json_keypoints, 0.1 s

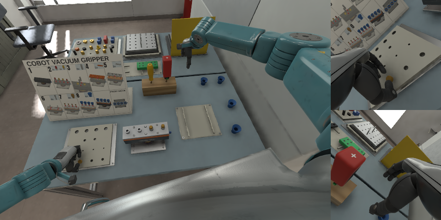R 646 -301 203, 0 2 -100, 99 -16 0, 74, tips 15 2 124, 24 91 126, 7 91 125. L 363 278 24, 0 -1 -100, -98 17 0, 12, tips 18 -28 106, 17 -66 108, 6 -44 74. Base. Head -17 56. Camera 88 -21 673, 53 -17 -83, -30 -96 0
{"right": {"points": [645.2, -302.7, 323.3, 599.1, -293.2, 203.2, 692.3, -308.4, 203.4], "thumb": [15.2, 1.8, 124.3], "index": [23.5, 91.1, 125.6], "middle": [6.8, 91.2, 125.0]}, "left": {"points": [363.2, 278.9, 144.0, 347.6, 280.7, 23.9, 378.7, 275.2, 24.0], "thumb": [17.6, -27.9, 106.0], "index": [17.4, -65.6, 107.6], "middle": [6.2, -43.6, 73.7]}, "base": [0.0, 0.0, 0.000], "head": [-0.301, 0.977]}

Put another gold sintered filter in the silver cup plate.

{"right": {"points": [645.3, -302.7, 323.2, 599.2, -293.3, 203.1, 692.5, -308.5, 203.3], "thumb": [15.7, 1.6, 124.0], "index": [23.5, 91.8, 125.6], "middle": [6.8, 91.4, 125.1]}, "left": {"points": [362.7, 278.9, 133.0, 347.3, 280.9, 12.9, 378.5, 275.4, 13.0], "thumb": [17.2, -27.5, 106.1], "index": [17.3, -65.4, 107.5], "middle": [6.1, -43.9, 73.3]}, "head": [-0.298, 0.975]}
